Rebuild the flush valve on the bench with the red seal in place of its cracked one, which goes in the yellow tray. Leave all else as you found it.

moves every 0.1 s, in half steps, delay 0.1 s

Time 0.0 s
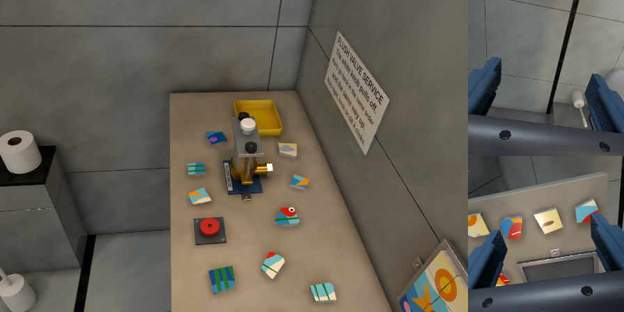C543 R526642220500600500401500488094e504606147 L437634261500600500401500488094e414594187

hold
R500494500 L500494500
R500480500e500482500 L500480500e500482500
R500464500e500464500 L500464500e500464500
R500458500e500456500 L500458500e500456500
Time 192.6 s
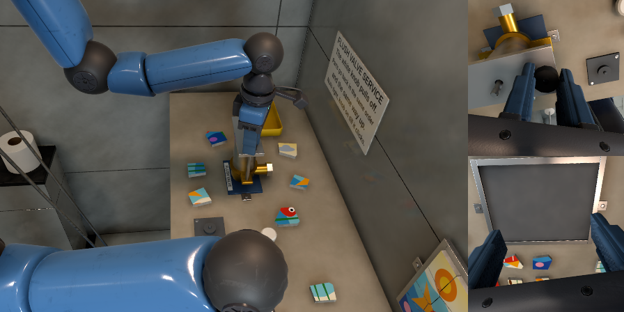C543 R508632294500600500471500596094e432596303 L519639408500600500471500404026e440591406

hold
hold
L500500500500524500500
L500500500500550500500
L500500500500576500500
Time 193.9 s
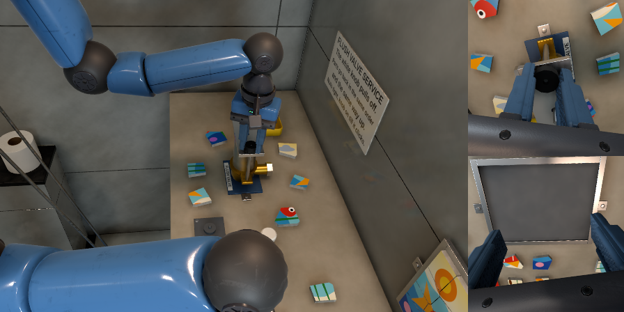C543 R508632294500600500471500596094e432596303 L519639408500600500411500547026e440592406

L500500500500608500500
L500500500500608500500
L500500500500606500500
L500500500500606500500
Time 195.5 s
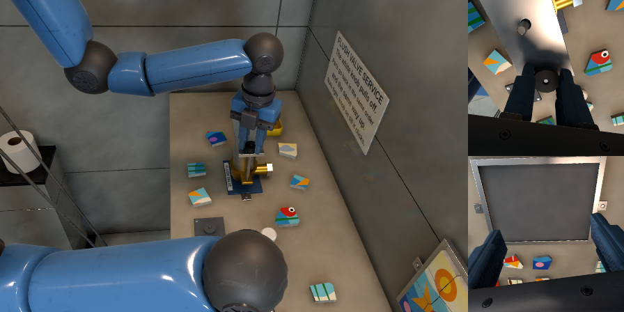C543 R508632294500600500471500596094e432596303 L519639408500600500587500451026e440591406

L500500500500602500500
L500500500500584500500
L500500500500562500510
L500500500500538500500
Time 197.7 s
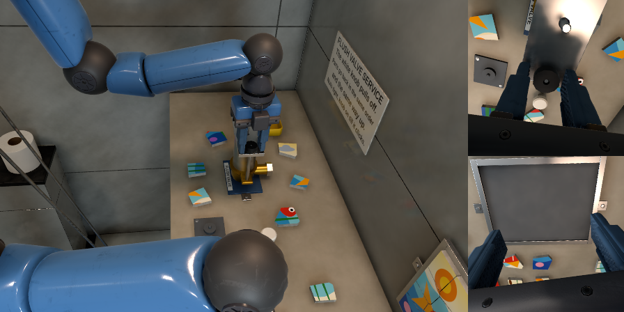C543 R508632294500600500471500596094e432596303 L519639407500600500595500532036e440592406

L500500500500394500500
L500498500498394501500
L500498500498394501500
L500500500500394500500
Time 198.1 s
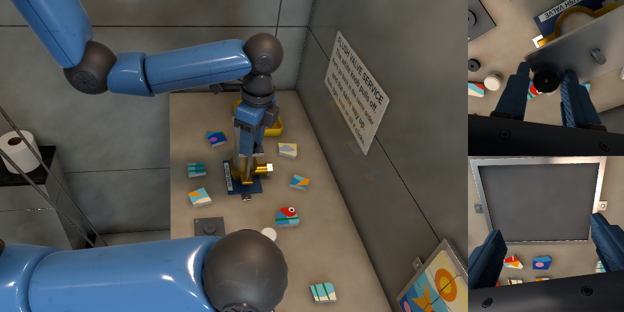C543 R508632294500600500471500596094e432596303 L519639407500600500532500595036e440591406

L500500500500394500500
L498500501500394500500
L498500501500394500500
L500500500500392500500
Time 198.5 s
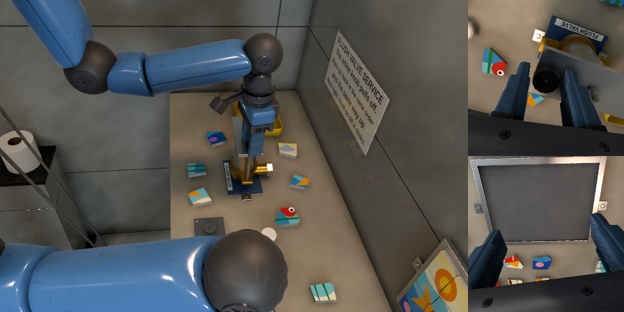C543 R508632294500600500471500596094e432596303 L519639408500600500453500588036e440592406

L500498500500392500500
L500498500500394500500
L500500500500394500500
L500500500500394500500
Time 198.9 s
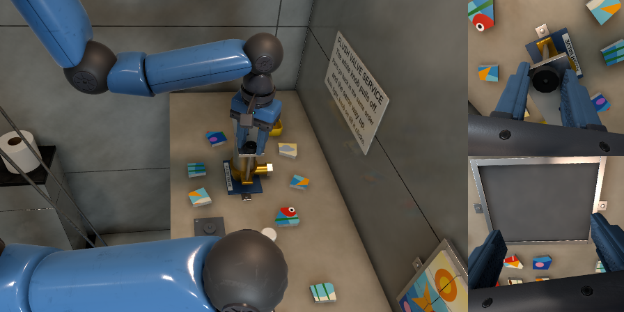C543 R508632294500600500471500596094e432596303 L519639408500600500403500526036e440591406

L500500500500394500500
L500498500500394500500
L500498500500394500500
L500500500500394500500
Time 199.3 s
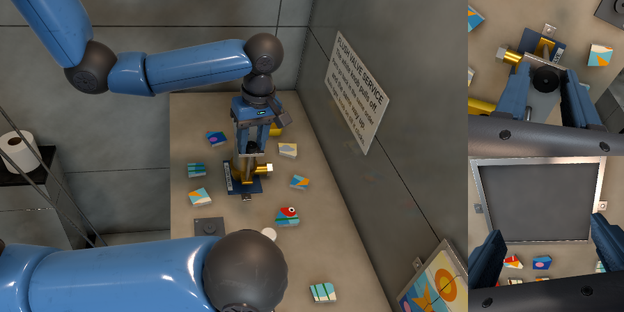C543 R508632294500600500471500596094e432596303 L519639408500600500410500457036e440591406

L500500500500396500500
L500500500500416500500
L500500500502440499480
L500500500502462499500
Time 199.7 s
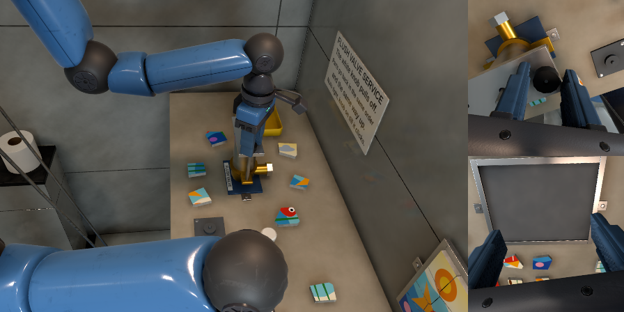C543 R508632294500600500471500596094e432596303 L519639408500600500459500409036e440591406

L499498498500482500500
L497498499500494500500
hold
hold
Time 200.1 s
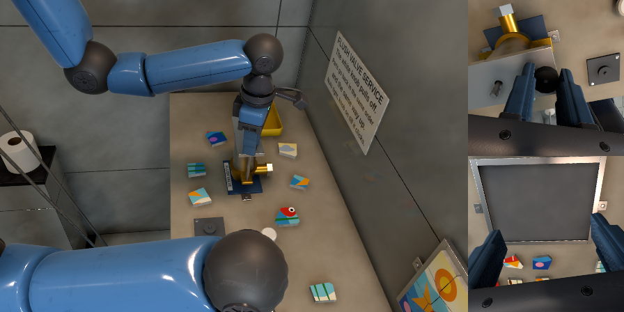C543 R508632294500600500471500596094e432596303 L519639408500600500471500404026e440592406

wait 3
L500498500500522500500
L500498500500548500500
L500500500500576500500
L500500500500596500500
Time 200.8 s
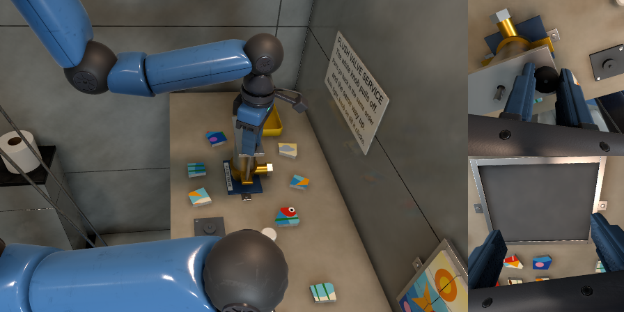C543 R508632294500600500471500596094e432596303 L519639408500600500455500411026e440591406

L498500501500604500500
L498500501500606500500
L498500501500606500500
L500500500500606500500
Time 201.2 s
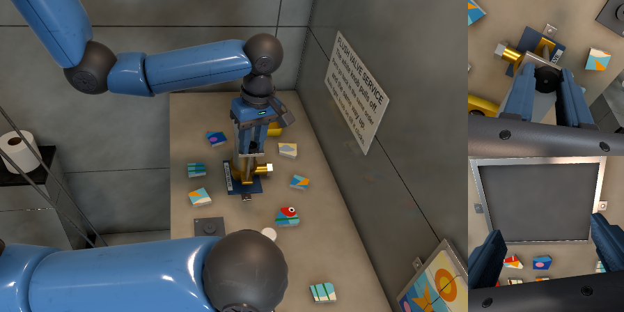C543 R508632294500600500471500596094e432596303 L519639407500600500405500468026e440592406

L500500500500606500500
L500500500500608500500
L500500500500608500500
L500500500500606500500
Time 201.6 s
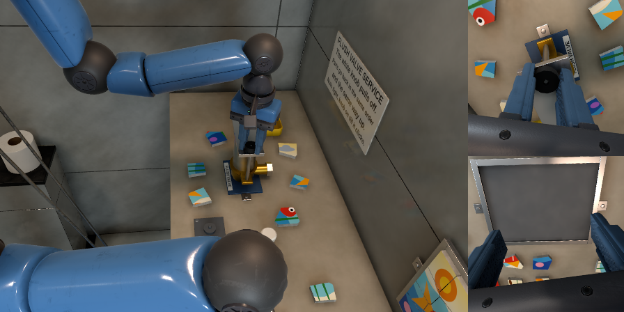C543 R508632294500600500471500596094e432596303 L519639408500600500417500556026e440592406

L500500500500606500500
L500500500500606500500
L500500500500606500500
L500500500500606500500
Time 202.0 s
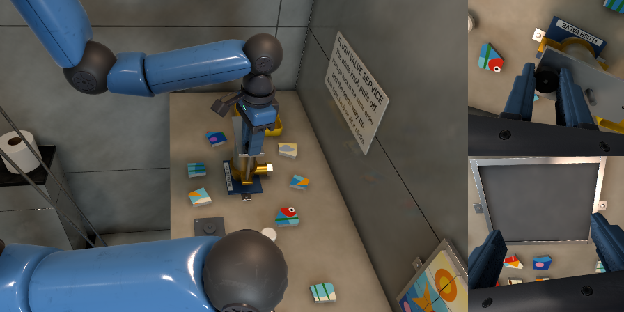C543 R508632294500600500471500596094e432596303 L519639408500600500483500599026e440592406

L500500500500608500500
L500500500500608500500
L500500500500606500500
L500500500500606500500
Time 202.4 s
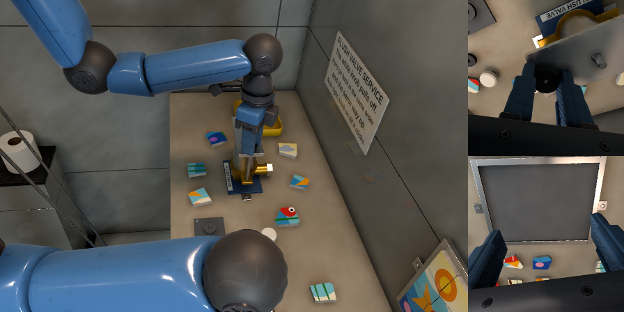C543 R508632294500600500471500596094e432596303 L519639408500600500552500585026e440592406

L500500500500606500500
L500500500500606500500
L500500500500608500500
L500500500500606500500
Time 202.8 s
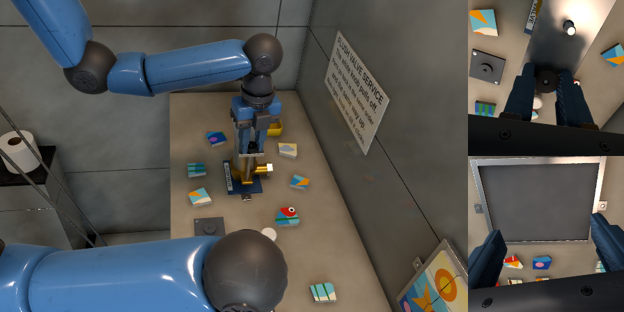C543 R508632294500600500471500596094e432596303 L519639408500600500599500510026e440592406

L500500500500606500500
L500500500500606500500
L500500500500606500500
L500500500500604500500
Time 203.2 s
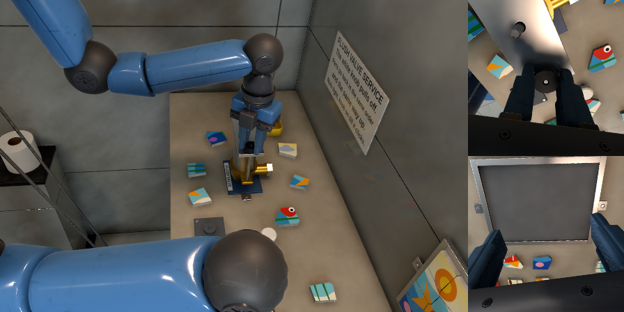C543 R508632294500600500471500596094e432596303 L519639408500600500576500435026e440591406

L500500500500584500500
L500500500500560500510
L500500500500538500500
L500500500500520500500
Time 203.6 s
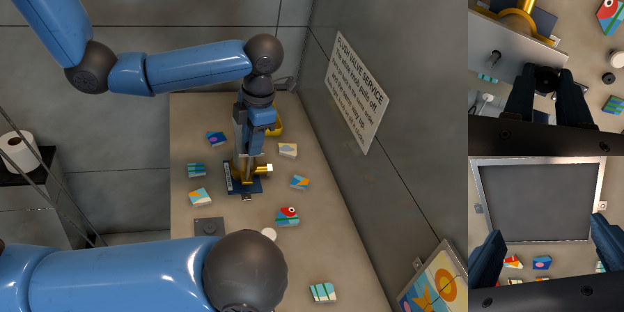C543 R508632294500600500471500596094e432596303 L519639408500600500532500405026e440591406

hold
hold
hold
hold
L498498501500478500500
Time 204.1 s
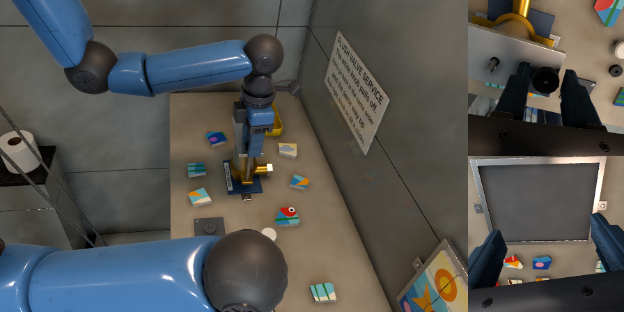C543 R508632294500600500471500596094e432596303 L519640408500600500523500403036e440591406

L498500501500452500500
L500500500500424500500
L499500498500404500500
L500500500500396500500
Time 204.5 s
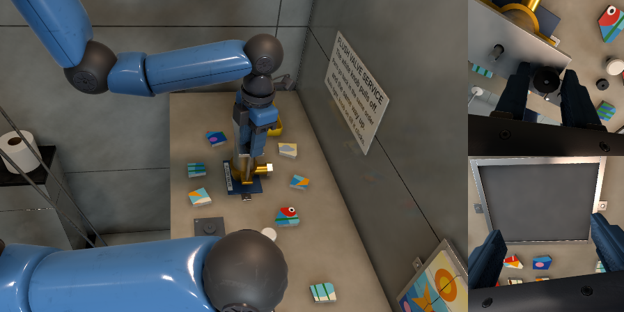C543 R508632294500600500471500596094e432596303 L519639408500600500563500422036e440591406

L500500500500394500500
L500498500500394500500
L500498500502394499500
L500500500500394500500
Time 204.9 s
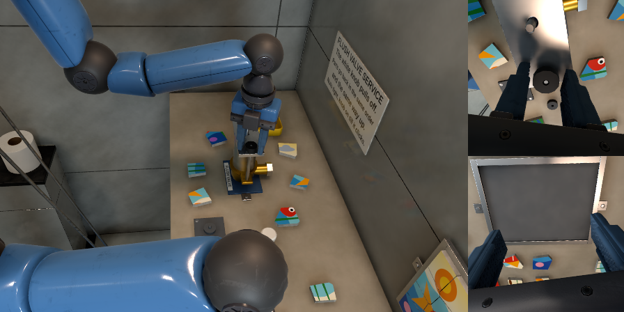C543 R508632294500600500471500596094e432596303 L519639408500600500598500482036e440591406

L499500498500394500500
L500500500500394500500
L500500500500394500500
L498500501500392500500
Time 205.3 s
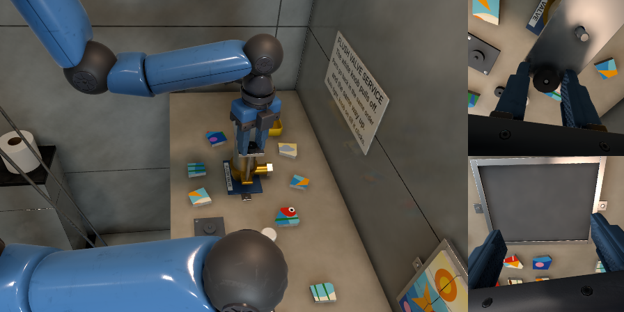C543 R508632294500600500471500596094e432596303 L519639407500600500581500559036e440592406

L498500501500392500500
L500498500500394500500
L500498500500394500500
L500500500500394500500
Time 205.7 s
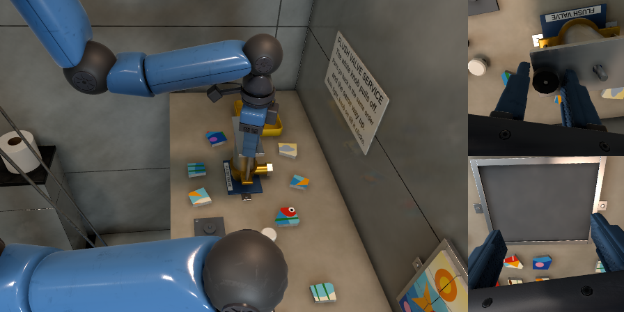C543 R508632294500600500471500596094e432596303 L519639408500600500502500600036e440592406

L500500500500394500500
L500500500500394500500
L500500500500394500500
L500500500500394500500
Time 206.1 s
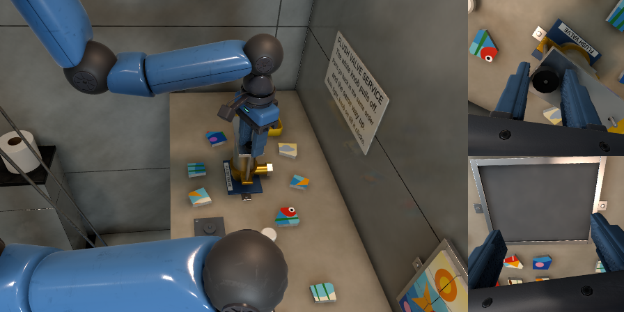C543 R508632294500600500471500596094e432596303 L519640408500600500436500577036e440591406

L500498500500394500500
L500498500499394498500
L500500500499394498500
L499500498500394500500
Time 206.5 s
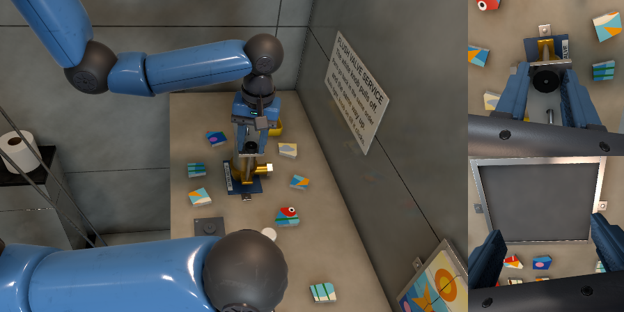C543 R508632294500600500471500596094e432596303 L519639408500600500400500496036e440592406

L500500500500394500500
L500500500500392500500
L498500501500396500500
L500498500500416500500
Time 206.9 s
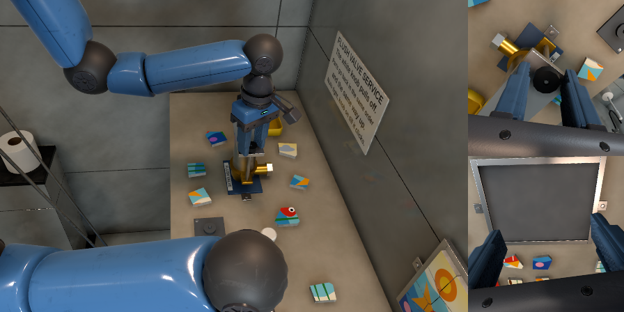C543 R508632294500600500471500596094e432596303 L519640408500600500427500431036e440592406

L500498500500440500480
L500500500500464500500
L500500500500482500500
hold
